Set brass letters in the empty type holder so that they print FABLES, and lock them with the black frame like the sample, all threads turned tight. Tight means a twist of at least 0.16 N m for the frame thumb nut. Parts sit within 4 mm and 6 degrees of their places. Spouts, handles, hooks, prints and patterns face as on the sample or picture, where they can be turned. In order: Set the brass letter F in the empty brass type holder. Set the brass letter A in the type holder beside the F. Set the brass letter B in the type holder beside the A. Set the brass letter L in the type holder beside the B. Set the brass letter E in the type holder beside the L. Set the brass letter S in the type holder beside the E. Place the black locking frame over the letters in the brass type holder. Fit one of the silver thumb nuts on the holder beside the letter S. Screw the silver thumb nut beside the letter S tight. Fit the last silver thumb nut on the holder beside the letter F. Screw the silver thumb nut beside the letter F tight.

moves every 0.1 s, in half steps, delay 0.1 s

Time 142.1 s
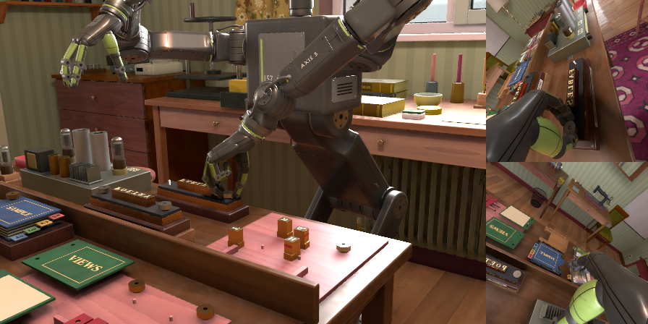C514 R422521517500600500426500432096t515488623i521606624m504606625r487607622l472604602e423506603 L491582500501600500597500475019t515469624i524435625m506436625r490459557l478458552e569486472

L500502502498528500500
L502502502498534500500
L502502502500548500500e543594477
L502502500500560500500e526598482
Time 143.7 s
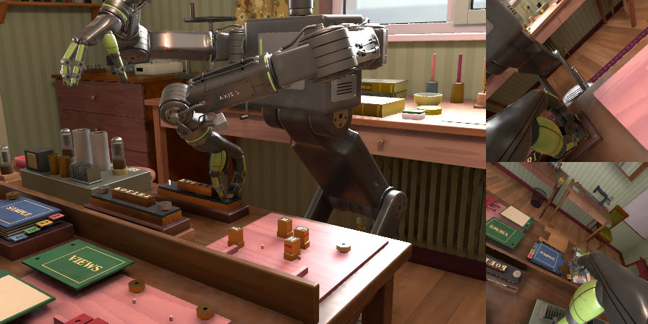C514 R422521518500600500426500432096t515488623i521606624m504606625r487607622l472604602e423506603 L490582500500600501421501439018t519468624i523435625m506437624r490457556l478458551e537512476

L504500499498512500500
hold
Lt493491497e495490503
hold
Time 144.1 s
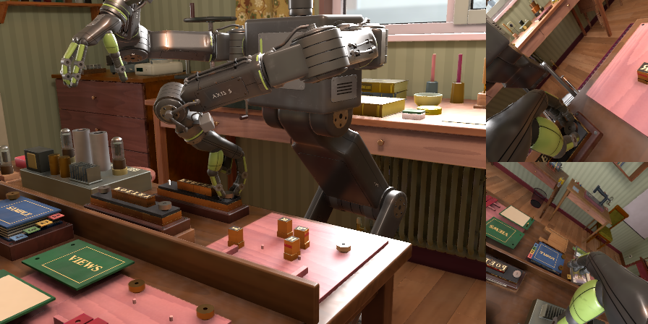C514 R422521518500600500426500432096t515488623i521606624m504606625r487607622l472604602e423506603 L490582500501600500415500447018t517469624i523436625m506436625r490457556l478458551e536511477

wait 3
L499500504
hold
Lt494491497i500504499
hold
hold
L499500504500508500500t494488496i499505499m500506498
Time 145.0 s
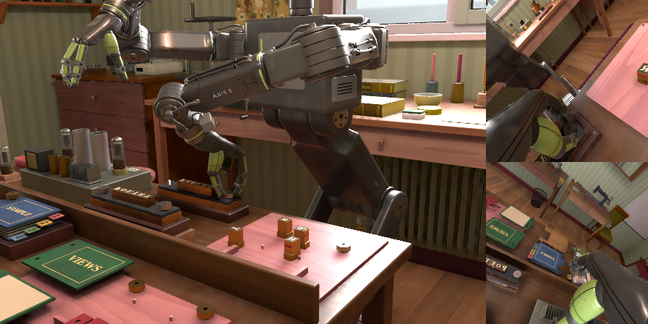C514 R422521517500600500427500432096t515488623i521606624m504606625r487607622l472604602e423506603 L490581500501600500415500447018t516469624i524437625m506436625r490457556l478458551e536511477

L499500504500516500500t495480492i499509497m500510496r500500501l501500501
L501500504500532500500t496476490i498511496m500512495
L501500504500548500500i498512496m500513495e477484514
L501500506500564500500t495476491r500500499
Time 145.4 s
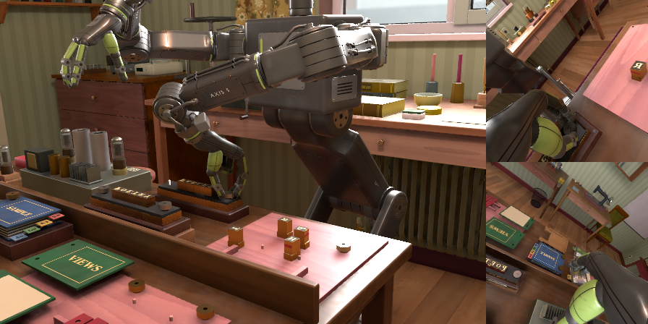C514 R422521517500600500426500432096t515488623i521606624m504606625r487607622l472604602e423506603 L490582500501600500410500457016t517468624i524438624m506436624r490457557l478458551e534511478

L501500506500572500500t494476491l500500499
L502500502500564500500
L502500500500548500500
L502500500500526500500e493488505
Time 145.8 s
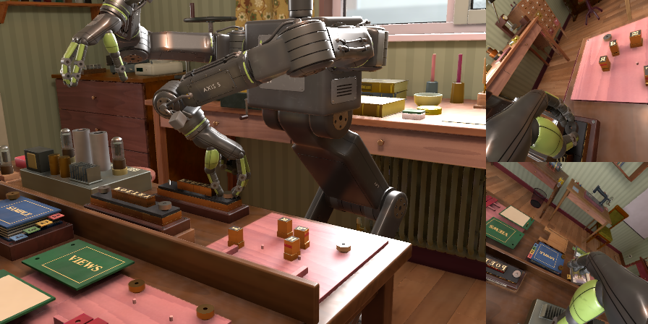C514 R422520518500600500426500432096t515488623i521606624m504606625r487607622l472604602e423506603 L490581501500600500400500506016t518468624i524436625m506438625r490457556l478458551e529509481

Lt493476490i498514496m500510496
hold
hold
L502502498500496500500t495482494i498511497m500508497
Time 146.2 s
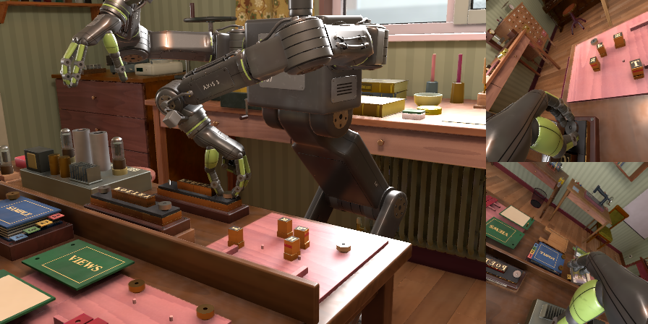C514 R422521518500600500426500432096t515488623i521606624m504606625r487607622l472604602e423506603 L490581501501600501401501513016t518468624i524436626m506438625r490457556l478458551e529508481

L502502498500486500500t497494498i499504499m500503499
L502502498500468500500t500501500i500499500m500499500
L502502498500450500500t500503500i500497500m500497500
L502502498500434502500t500503500i500496500m500496500e516504489
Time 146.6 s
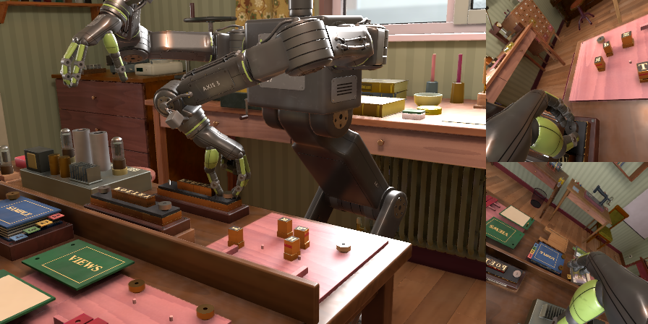C514 R422521518500600500426500432096t515488623i521606624m504606625r487607622l472604602e423506603 L490581501501600501400501496019t518470624i524435626m506437625r490457556l478458551e530510480

L502502500500424502500
L502500500500420500500i500499500
L504502501500422500500i500501500e537508478
L504502499500434500500t499501500r500502504l500501504
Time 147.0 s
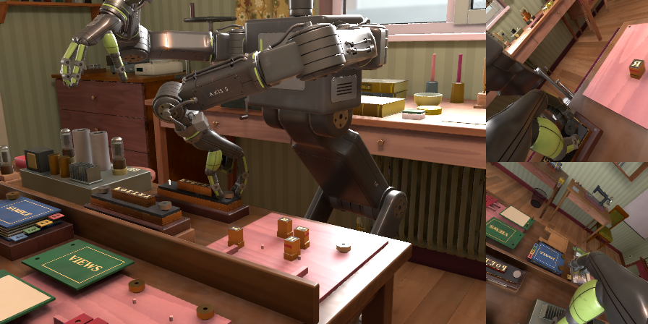C514 R422521518500600500426500432096t515488623i521606624m504606625r487607622l472604602e423506603 L490581500500600500414500450025t518472624i524431626m506433625r490457556l478458551e535511477

L502500500500450500500t498502500r500501504l500501503
L502502502500474500500r500502507l501502505
Lt498501500l500500503
Lr500500503l500500503
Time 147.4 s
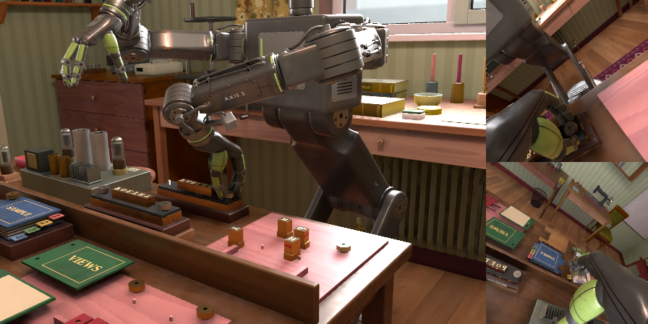C514 R422521517500600500426500432096t515488623i521606624m504606625r487607622l472604602e423505603 L490581500501600500438500421026t516473624i524432626m506433625r490459560l478460554e542512474

Lr500500502l500500503
Lr500500502l500500502
L502500500
Lr500500501l501501501
L502500498r500500501
